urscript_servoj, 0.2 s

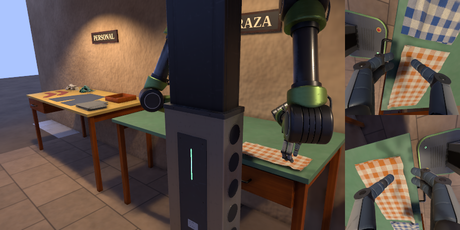R joints -29 -36 122 -36 -49 -128, 312 -159 872, 15 0 -99, -98 14 -15, 36, tips 0 -27 145, 12 26 147, -12 26 146. L joints -35 -33 120 -38 -54 -123, 319 134 872, 15 0 -99, 98 13 15, 36, tips 0 27 146, 12 -26 146, -12 -26 146. Torso joints 730. Base. Camera -776 -502 1355, 69 67 -26, 69 -72 -4
servoj([-0.5090, -0.6275, 2.1220, -0.6232, -0.8589, -2.2278]) # right
rq_move(183) # right
set_thumb([0.000, -0.027, 0.145]) # right
set_index([0.012, 0.026, 0.147]) # right
set_middle([-0.012, 0.026, 0.146]) # right
servoj([-0.6149, -0.5778, 2.1002, -0.6647, -0.9391, -2.1500]) # left
rq_move(183) # left
set_thumb([0.000, 0.027, 0.146]) # left
set_index([0.012, -0.026, 0.146]) # left
set_middle([-0.012, -0.026, 0.146]) # left
set_torso([0.730])
set_base([0.000, 0.000, 0.0000])

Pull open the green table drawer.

servoj([-0.6019, -0.6394, 2.2133, -0.6385, -1.0534, -2.1300]) # right
set_thumb([0.000, -0.027, 0.146]) # right
set_middle([-0.012, 0.027, 0.147]) # right
servoj([-0.6598, -0.5969, 2.1983, -0.6758, -1.1433, -2.0460]) # left
rq_move(182) # left
set_thumb([0.000, 0.028, 0.146]) # left
set_index([0.012, -0.027, 0.147]) # left
set_base([0.000, 0.000, -0.0003])
